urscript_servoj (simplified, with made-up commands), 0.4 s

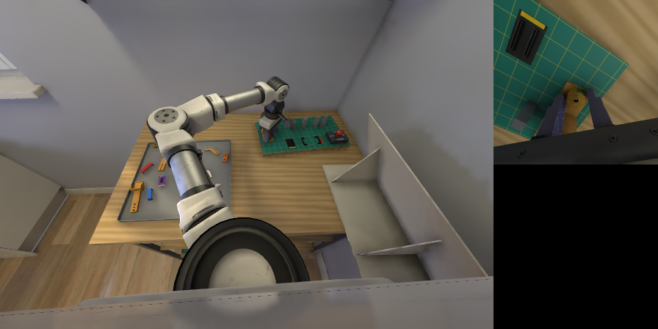R joints -33 93 93 94 88 86 70, 767 -135 43, 1 0 -100, -75 66 -1, 33. Torso joints 639. Base. Head -3 54. Camera 243 -4 571, 58 -3 -81, -6 -100 0
servoj([-0.5681, 1.6250, 1.6289, 1.6449, 1.5338, 1.5041, 1.2135])
rq_move(178)
set_torso([0.639])
set_base([0.000, 0.000, 0.0000])
set_head([-0.0578, 0.9487])

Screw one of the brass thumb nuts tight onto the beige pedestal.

servoj([-0.5639, 1.6424, 1.6446, 1.6383, 1.5137, 1.4923, 0.2742])
set_base([0.000, 0.000, 0.0005])
